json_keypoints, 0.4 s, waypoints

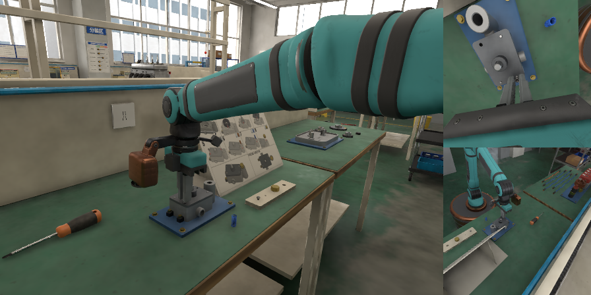R 700 -253 80, 0 0 -100, -98 22 0, 10. Camera 289 212 390, 53 -80 -28, -83 -56 4
{"arm": {"points": [699.6, -252.3, 199.7, 714.6, -255.9, 79.7, 685.6, -249.3, 79.6]}}

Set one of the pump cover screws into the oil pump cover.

{"arm": {"points": [698.8, -252.3, 191.6, 709.1, -254.9, 71.6, 689.5, -250.4, 71.5]}}
